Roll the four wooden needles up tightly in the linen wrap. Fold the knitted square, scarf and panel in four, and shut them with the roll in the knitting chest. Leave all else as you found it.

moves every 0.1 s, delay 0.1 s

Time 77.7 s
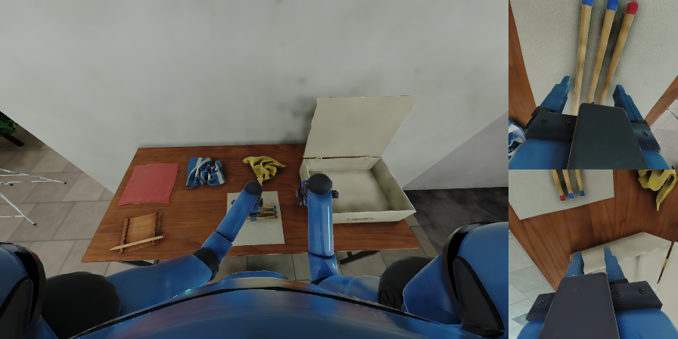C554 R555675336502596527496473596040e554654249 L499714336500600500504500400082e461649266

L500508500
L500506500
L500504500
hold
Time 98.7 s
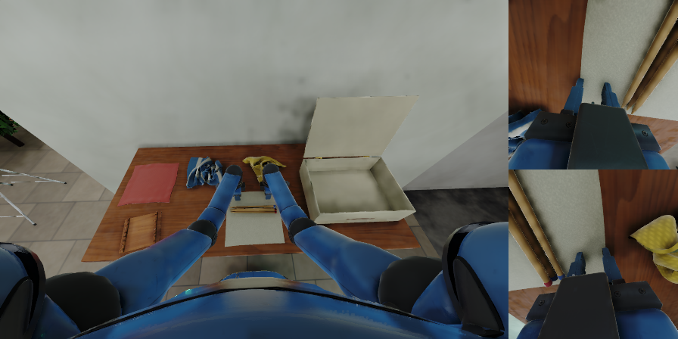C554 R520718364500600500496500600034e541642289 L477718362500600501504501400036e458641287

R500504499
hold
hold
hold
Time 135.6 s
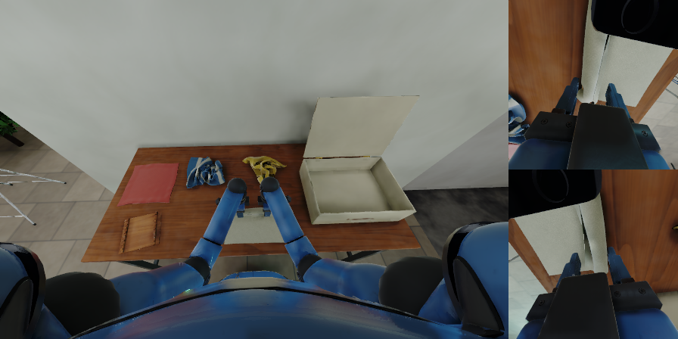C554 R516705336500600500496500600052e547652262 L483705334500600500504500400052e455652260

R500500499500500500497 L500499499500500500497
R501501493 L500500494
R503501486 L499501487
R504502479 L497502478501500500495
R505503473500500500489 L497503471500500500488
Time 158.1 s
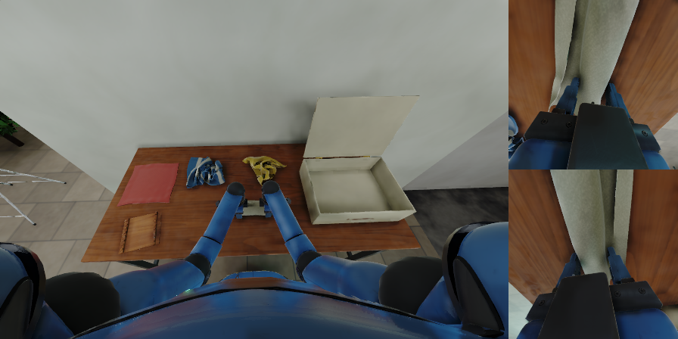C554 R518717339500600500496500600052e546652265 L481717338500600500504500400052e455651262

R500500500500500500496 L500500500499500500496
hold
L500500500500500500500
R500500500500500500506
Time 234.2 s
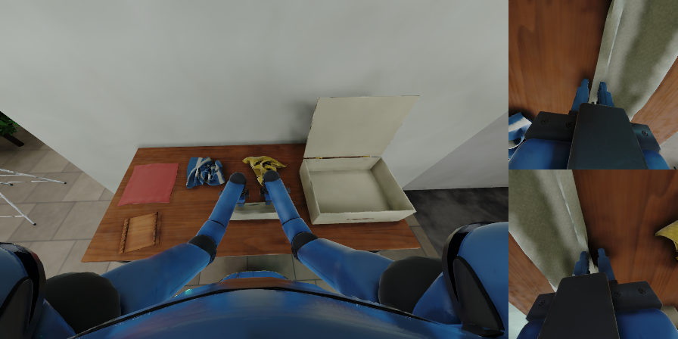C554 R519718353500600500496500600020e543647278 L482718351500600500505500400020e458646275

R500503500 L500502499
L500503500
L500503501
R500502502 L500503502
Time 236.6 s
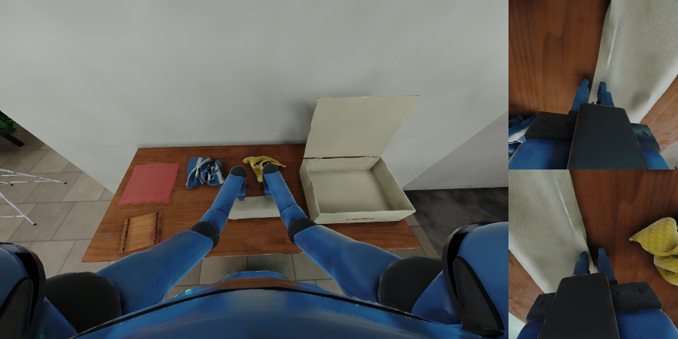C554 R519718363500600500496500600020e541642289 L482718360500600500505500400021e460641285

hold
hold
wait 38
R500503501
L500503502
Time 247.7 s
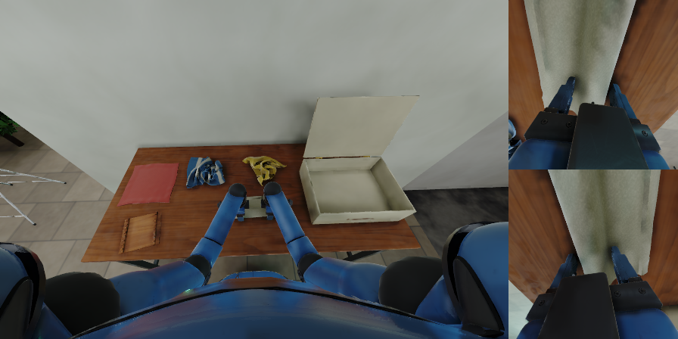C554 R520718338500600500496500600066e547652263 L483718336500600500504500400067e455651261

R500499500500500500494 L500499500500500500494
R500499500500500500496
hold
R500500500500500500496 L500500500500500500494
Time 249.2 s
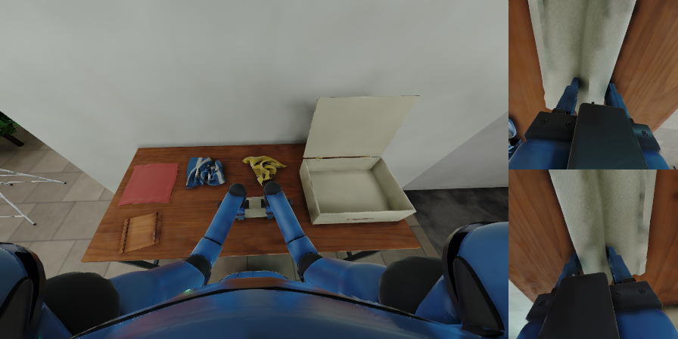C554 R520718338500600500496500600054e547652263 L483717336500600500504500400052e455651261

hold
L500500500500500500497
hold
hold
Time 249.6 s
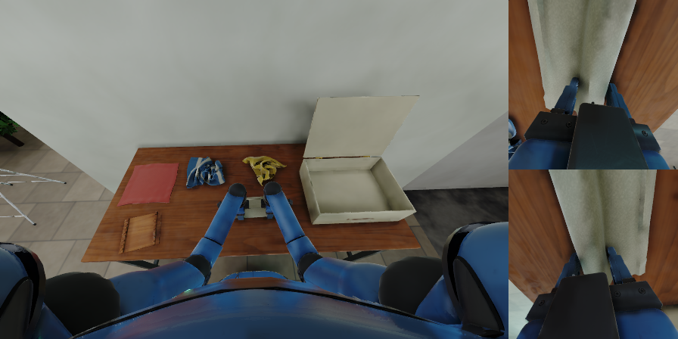C554 R520718338500600500496500600054e547652263 L483717336500600500504500400055e455651261

L500500500500500500509
hold
hold
hold
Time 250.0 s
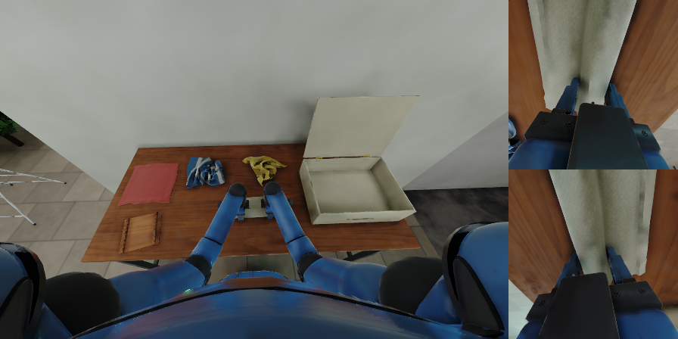C554 R520718338500600500496500600054e547652263 L483718336500600500504500400054e455651261

hold
hold
hold
hold
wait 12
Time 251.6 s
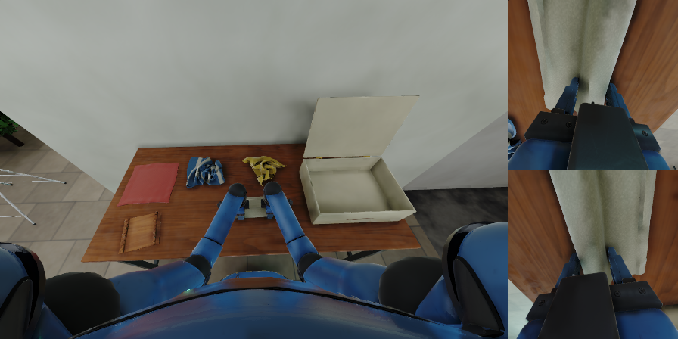C554 R520718338500600500496500600054e547652263 L483718336500600500504500400054e455651261

hold
hold
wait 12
R500499500500500500495 L500499500500500500496
hold
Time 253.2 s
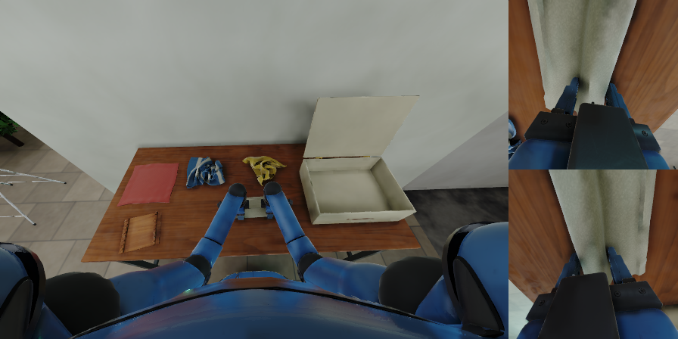C554 R520718338500600500496500600054e547652263 L483717336500600500504500400054e455651261

hold
hold
hold
hold
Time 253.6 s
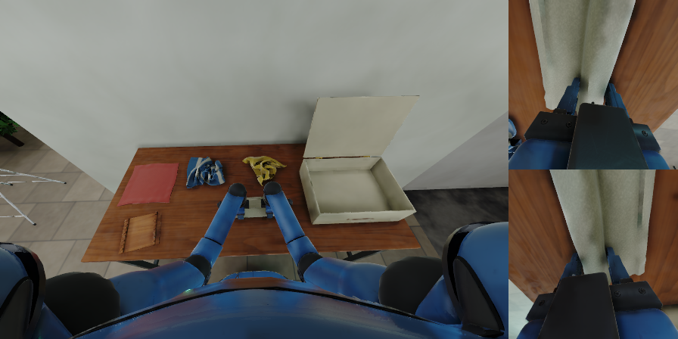C554 R520717338500600500496500600049e547652263 L483717336500600500504500400050e455651261

R500500500500500500496 L500500500500500500496
hold
hold
hold
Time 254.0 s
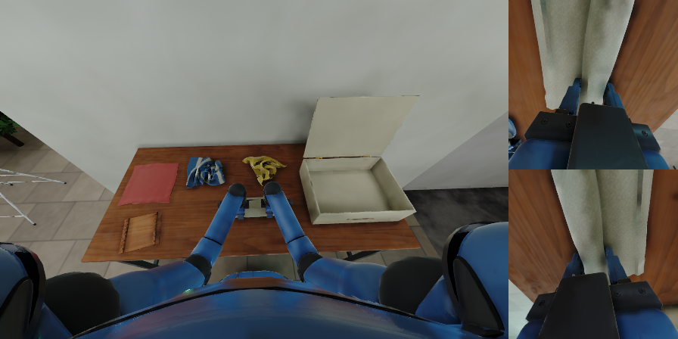C554 R520718338500600500496500600045e547652263 L483717336500600500504500400046e455651261

R500500499500500500496 L500500500500500500496
hold
hold
hold
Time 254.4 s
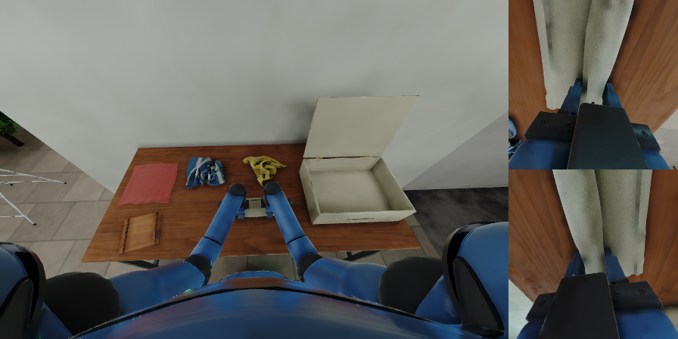C554 R520718338500600500496500600042e547652263 L483717336500600500504500400042e455651262

R500500500500500500496 L500500500500500500496
hold
R500500501500500500496 L500499501500500500496
R500500502
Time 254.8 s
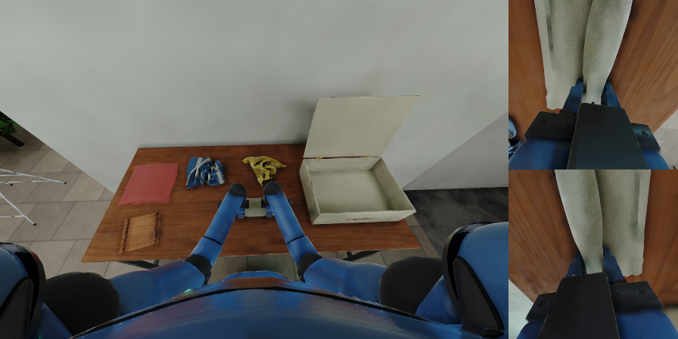C554 R520718338500600500496500600038e547652263 L483718336500600500504500400038e455651262

R500500502500500500496 L500500502500500500495
R500499502 L500500502
R500500503500500500495 L500500502500500500497
R500500503 L500500503
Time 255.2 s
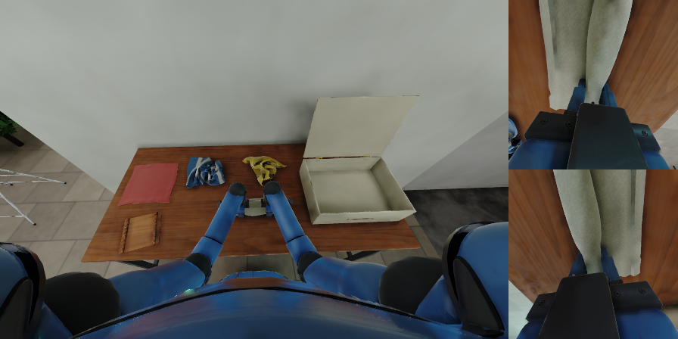C554 R520717339500600500496500600028e547652264 L483717337500600500504500400027e455651263

R500500503500500500494 L500500503500500500494
L500500502
R500502502 L500502502500500500494
R500502502
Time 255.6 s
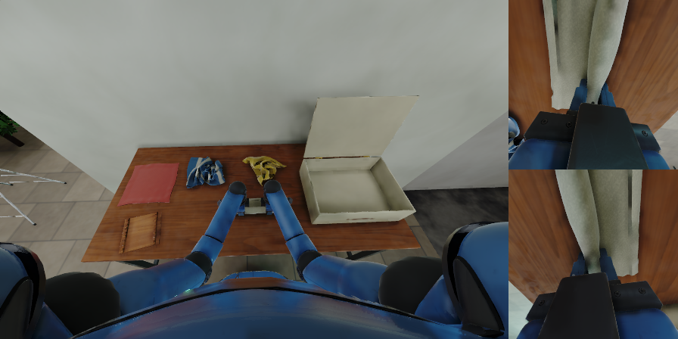C554 R520717340500600500495500600026e547652265 L483717338500600500504500400025e455651264

R500501502500500500494 L500502501
hold
R500502501
hold
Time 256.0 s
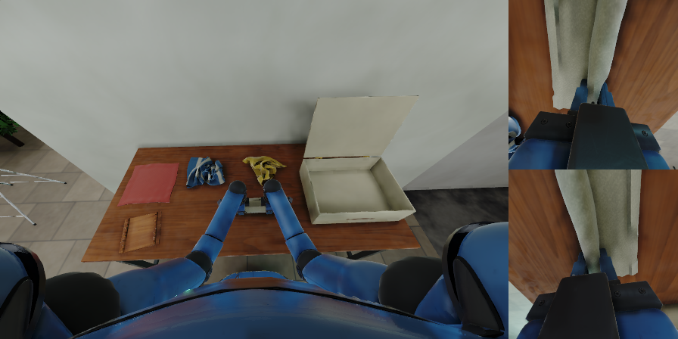C554 R520717340500600499496501600025e547652266 L483716339500600500504500400022e455651264

L500504500500500500504
hold
R500502501500500500504
L500504500500500501504
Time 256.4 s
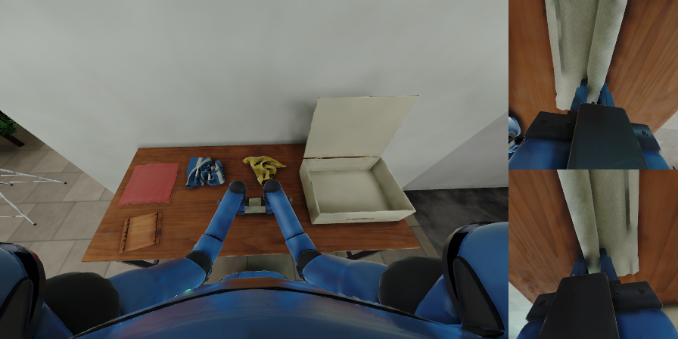C554 R520717341500600499496501600025e547651266 L483717339501600500504500400021e456651264

L500503500500500501504
L499505499499500500504
hold
hold
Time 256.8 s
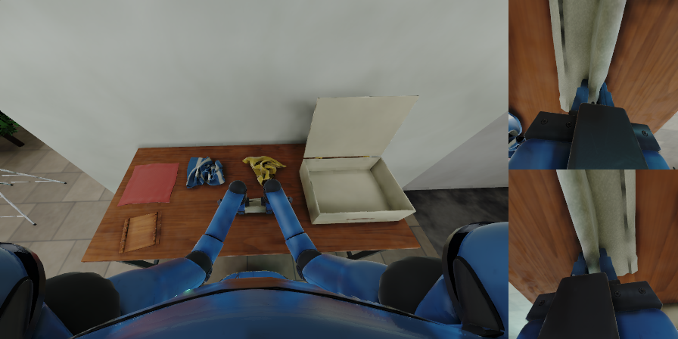C554 R520717341500600500496500600025e547651266 L483716339500600500505500400021e456650265

hold
hold
L500505499
hold
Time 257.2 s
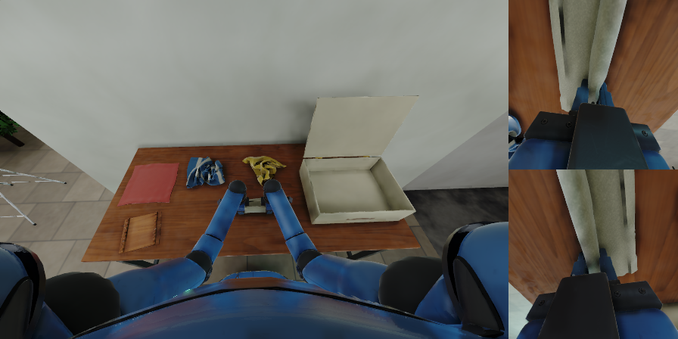C554 R520717341501600500496500600025e546652266 L483716339501600500505500400020e455651265

hold
hold
hold
hold
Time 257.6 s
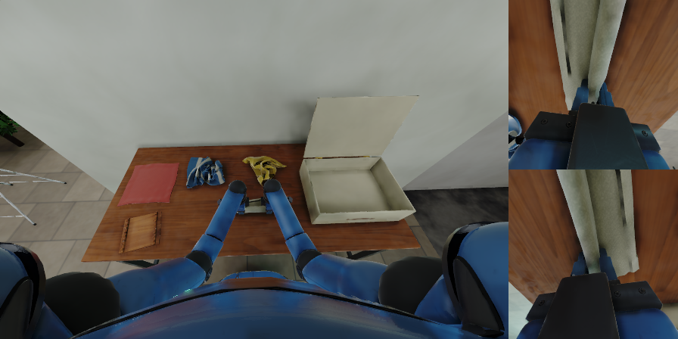C554 R520717341501600500496500600025e547651266 L483716339500600500504500400020e456650265

hold
hold
hold
hold
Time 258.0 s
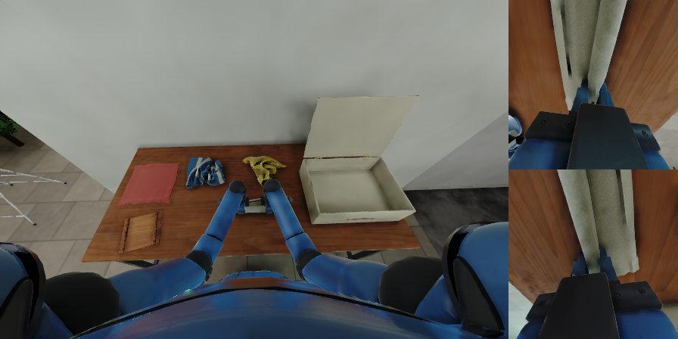C554 R520717341501600500496500600025e547651266 L483716339500600500504500400020e456650265

hold
hold
R500503499
hold
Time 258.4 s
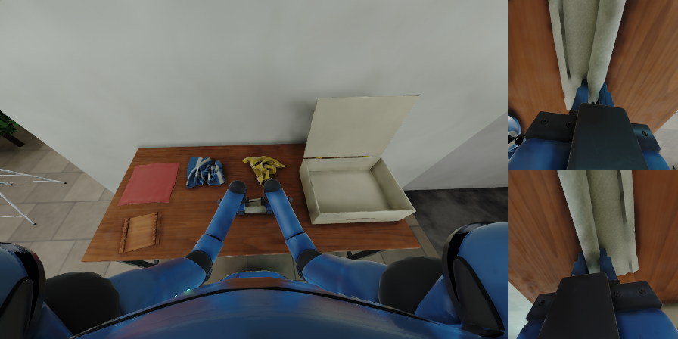C554 R520717341500600500495500600025e547651266 L483716339500600500504500400021e456650264

hold
hold
R500503499500500501504
hold
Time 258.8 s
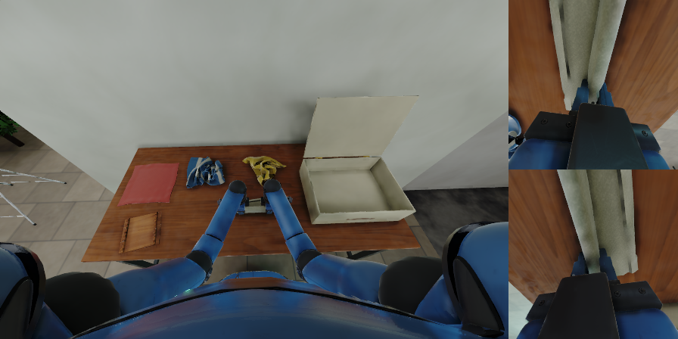C554 R520717341500600500495500600025e547652266 L483716339500600500504500400020e456650265

hold
hold
hold
hold
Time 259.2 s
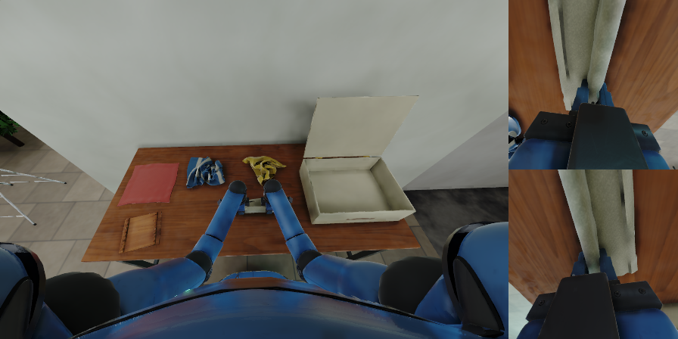C554 R520717341500600501495499600024e547652266 L483716339500600500504500400020e456650265

hold
hold
hold
L499502499500500501504
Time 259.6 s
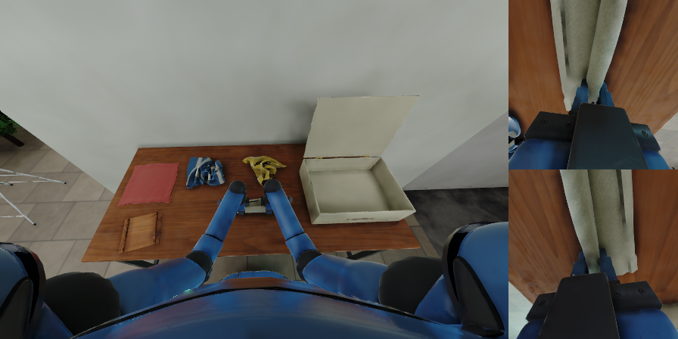C554 R520717341500600500495500600025e547652266 L483717339501600500504500400021e456650264

R501504500500500500504 L499503499
hold
hold
hold
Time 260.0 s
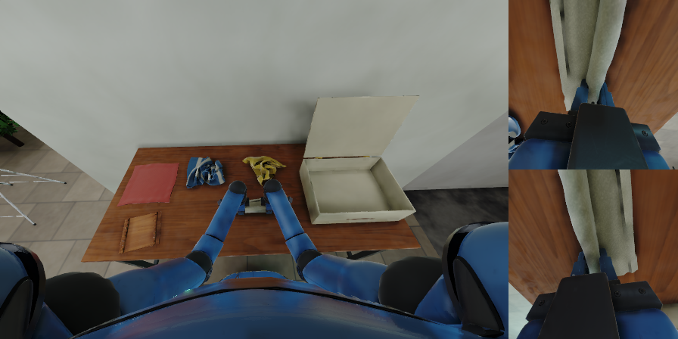C554 R520717341499600500495500600025e547652266 L483717339500600500504500400022e456650264

R501503499
hold
hold
hold
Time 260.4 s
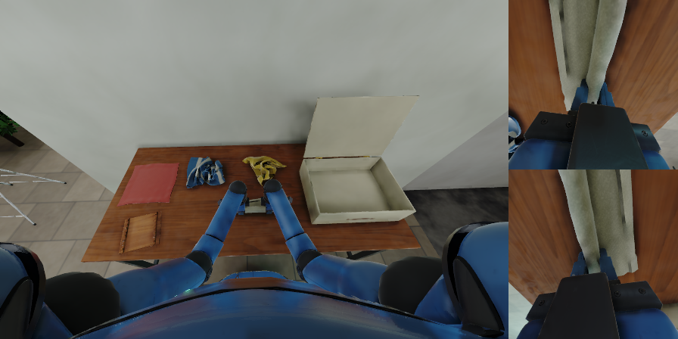C554 R520717341500600500495500600025e547652266 L483717339500600500504500400022e456650264

L500500500500500500500
hold
hold
L500501500
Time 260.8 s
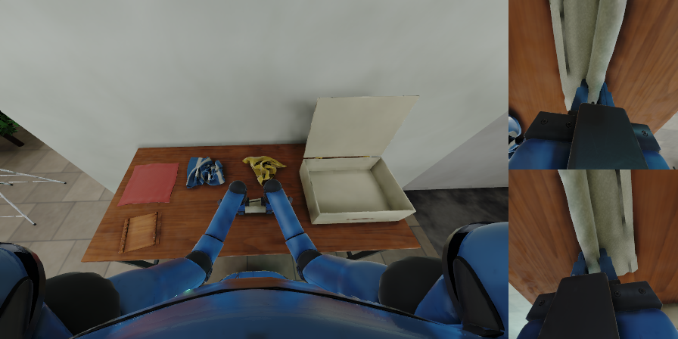C554 R520717341500600500495500600025e547652265 L483717339500600500504500400022e456650264

L500500500
hold
hold
hold
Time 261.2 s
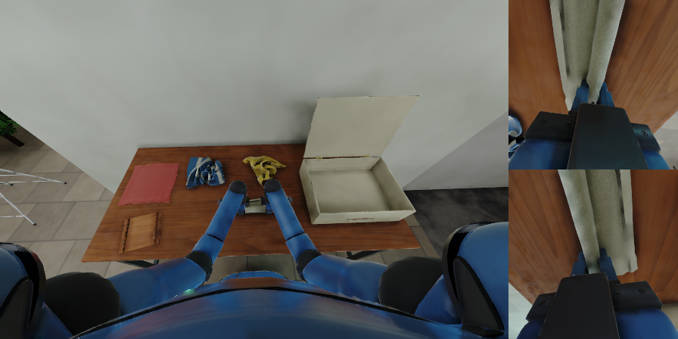C554 R520717341500600501495499600025e547652266 L483716339500600500504500400021e456650264

R501504499500500500510 L500502500500500500510
L499503500500500500505
R501503499499500500507 L499503499500500500511
hold
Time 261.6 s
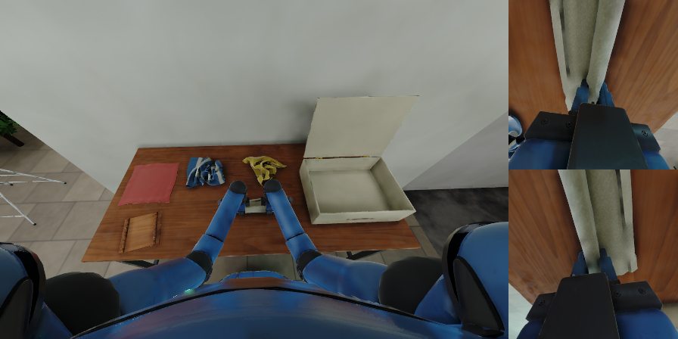C554 R520717341500600501495499600030e547652266 L483716339500600500504500400027e456651264

R500501500500500500503 L499501500500500500507
hold
R500499499
hold
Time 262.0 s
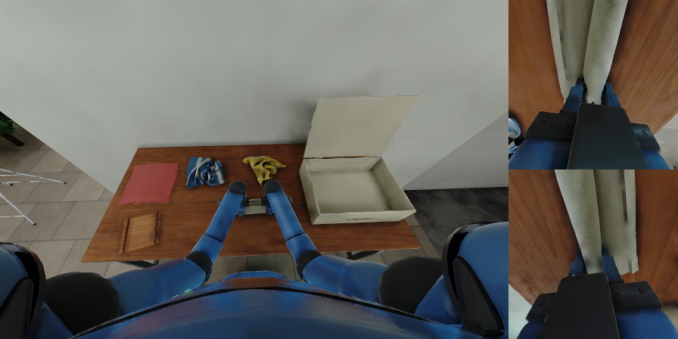C554 R520717340500600500495500600032e547652265 L483717338500600500504500400038e455651263

hold
hold
R500500500500500500506 L501500500500500500506
hold
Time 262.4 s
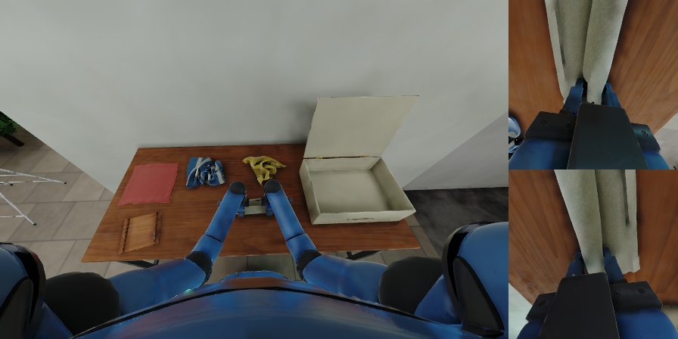C554 R520717340500600500495500600044e547652265 L483717338500600500504500400038e455651263

L500500500
hold
R500500500500500500506 L500500500500500500506
hold
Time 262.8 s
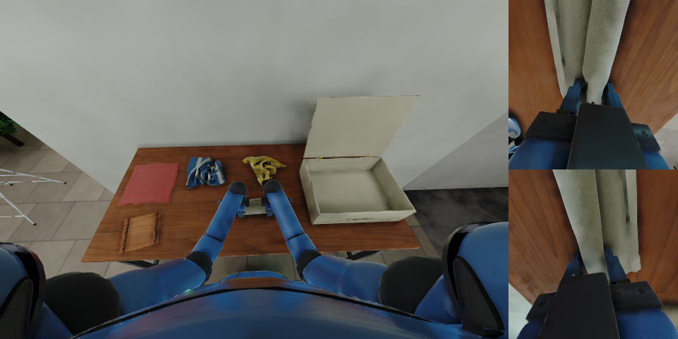C554 R520717340500600500495500600044e547652265 L483717338500600500504500400044e455651264

R500500500500500500506 L500500500500500500506
hold
R500500500500500500504 L500500500500500500504
hold
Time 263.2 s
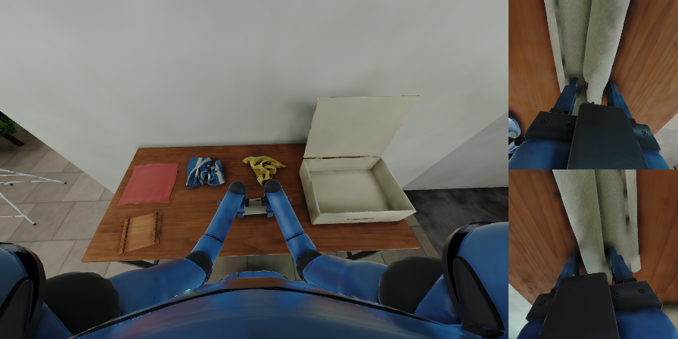C554 R520717340500600500495500600056e547652265 L483717338500600500504500400056e455651263

R500499500 L500499500
R500497500 L500497500
R500495500 L500495500
R500491500 L500491499
